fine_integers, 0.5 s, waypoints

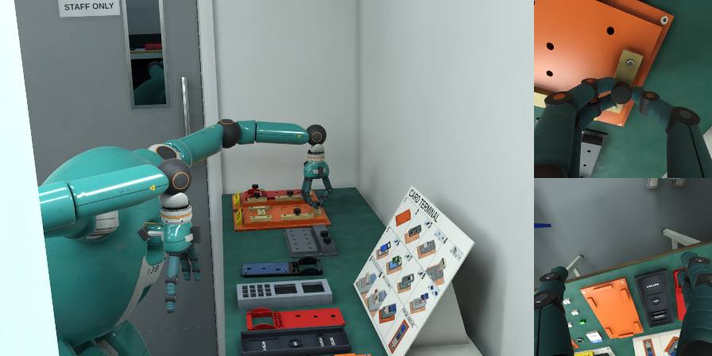R 325 -368 170, 0 1 -100, 0 100 1, 126, tips 0 -75 146, 12 74 147, -12 74 147. L 498 621 57, 0 0 -100, 87 49 0, 14, tips 0 16 145, 12 -16 146, -12 -14 146. Base. Camera 725 -1563 720, -17 95 -25, 98 17 -4
32524,-36830,17049,-18,-31399,-217,12610,0,-7489,14559,1151,7363,14674,-1152,7363,14674,49828,62072,5690,15817,27083,-22,1436,0,1624,14509,1152,-1596,14559,-1152,-1449,14602,0,0,0

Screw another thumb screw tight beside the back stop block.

32568,-36782,17072,-18,-31397,-209,12610,0,-7487,14559,1152,7360,14675,-1151,7360,14675,49845,61846,5394,28187,13738,59,37,0,708,14109,1152,-894,14294,-1152,-790,14404,-2,-5,2
